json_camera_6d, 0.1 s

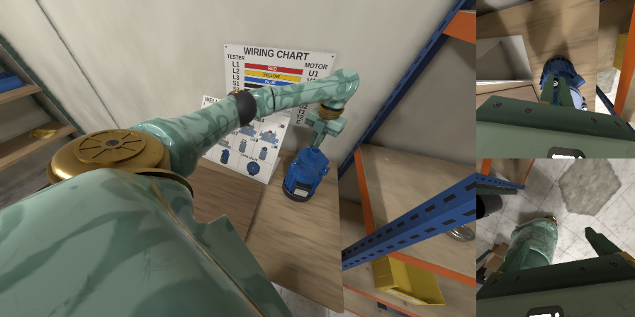R 329 570 299, 0 70 71, 47 63 -62, 110. L 284 -54 588, 0 70 72, 68 52 -51, 9. Base. Head 55 46. Camera 598, 0 -69 -72
{"right": {"position": [0.329, 0.570, 0.299], "rotation": [0.882, -0.339, 0.329, 0.472, 0.628, -0.618], "gripper": 0.110}, "left": {"position": [0.284, -0.054, 0.588], "rotation": [0.730, -0.487, 0.480, 0.684, 0.524, -0.508], "gripper": 0.009}, "base": [0.000, 0.000, 0.000], "head": [0.961, 0.803]}

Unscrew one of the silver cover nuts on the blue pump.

{"right": {"position": [0.329, 0.570, 0.299], "rotation": [0.882, -0.339, 0.328, 0.472, 0.629, -0.618], "gripper": 0.110}, "left": {"position": [0.282, -0.055, 0.589], "rotation": [0.349, -0.670, 0.655, 0.937, 0.249, -0.244], "gripper": 0.000}, "base": [0.000, 0.000, 0.000], "head": [0.960, 0.803]}
